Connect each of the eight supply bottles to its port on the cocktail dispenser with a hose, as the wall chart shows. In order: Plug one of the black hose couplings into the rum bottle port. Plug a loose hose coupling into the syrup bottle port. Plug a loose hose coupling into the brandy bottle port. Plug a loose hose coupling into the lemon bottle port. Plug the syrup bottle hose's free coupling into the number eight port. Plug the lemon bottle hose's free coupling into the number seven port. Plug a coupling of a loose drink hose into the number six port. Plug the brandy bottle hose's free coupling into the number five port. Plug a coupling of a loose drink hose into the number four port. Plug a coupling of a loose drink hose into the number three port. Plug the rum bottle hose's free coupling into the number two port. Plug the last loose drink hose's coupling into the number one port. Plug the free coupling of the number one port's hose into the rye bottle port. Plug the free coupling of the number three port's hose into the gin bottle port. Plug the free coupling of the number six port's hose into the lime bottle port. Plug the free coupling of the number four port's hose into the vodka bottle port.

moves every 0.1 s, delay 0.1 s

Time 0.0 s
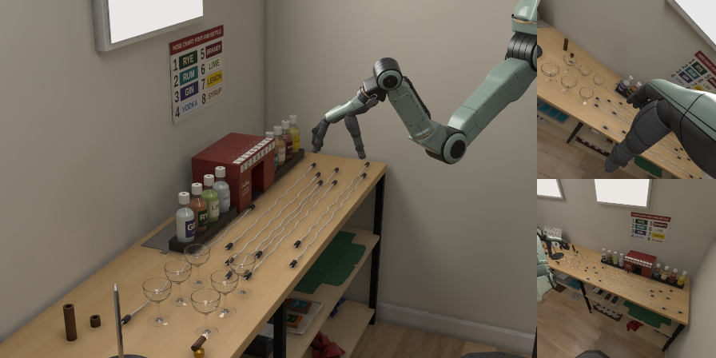C520 R556663747500600500409500542115t519487648i527625649m505626650r484626645e638666769

hold
B503500501
B510500505
B520500509
B529500514
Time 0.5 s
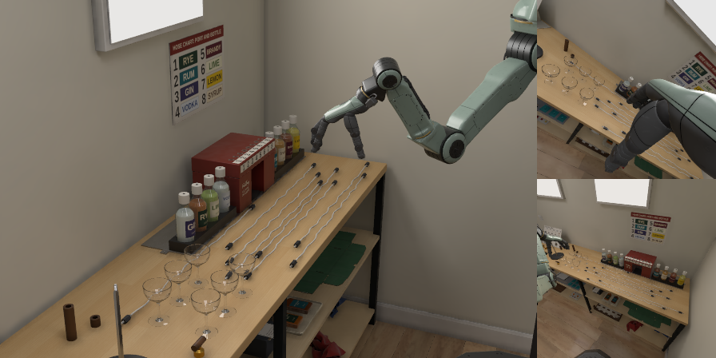C520 R554662746500600500409500541115t519487648i527625649m505626650r484626645e635666770

B538501518
B545501522
B551501523
R500500499 B556501525
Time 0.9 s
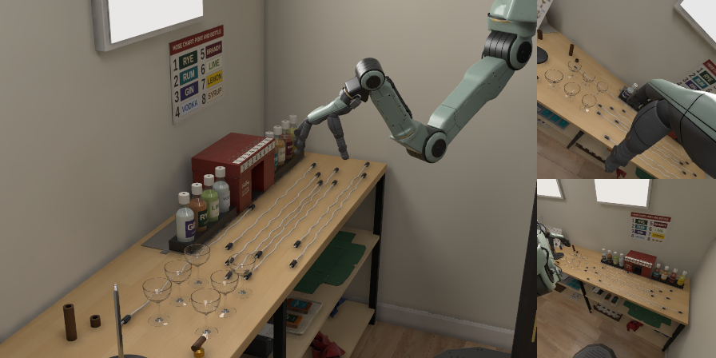C520 R542663744500600500407500536115t519487648i527625649m505626650r484626645e624666771

B559501527
B559502528
B558502528
B556501524
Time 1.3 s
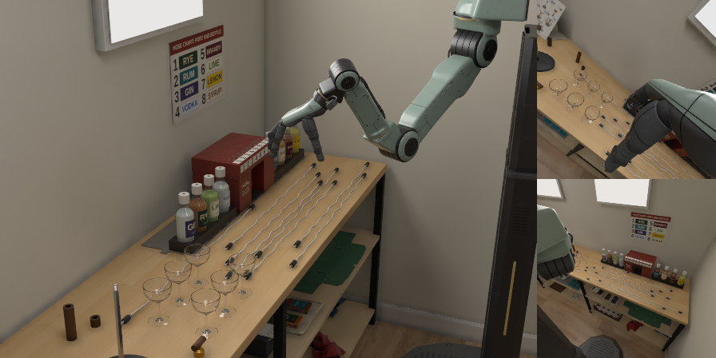C520 R524663738500600500404500528115t519487648i527625649m505626650r484626645e604666772

B552501522
B546501522
B539501518
R501499500 B530501513
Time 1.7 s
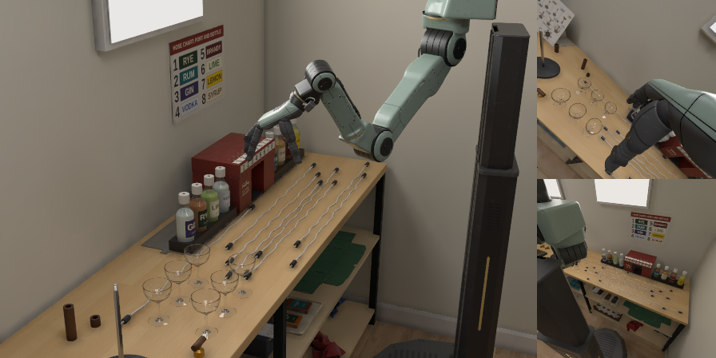C520 R507663732500600500402500521115t519487648i527625649m505626650r484626645e582666772

B521500509
B511500504
hold
hold
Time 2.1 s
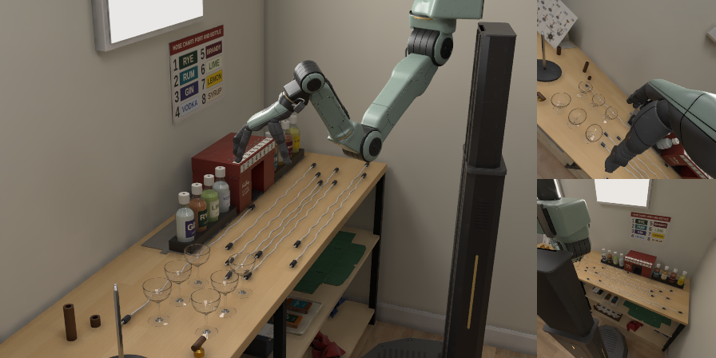C520 R502663731500600500402500519115t519487648i527625649m505626650r484626645e577666772

hold
hold
hold
hold
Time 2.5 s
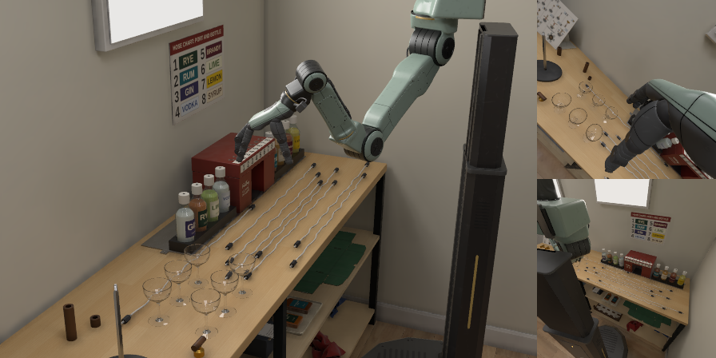C520 R503663731500600500402500519115t519487648i527625649m505626650r484626645e577666772

R501500501
hold
hold
hold
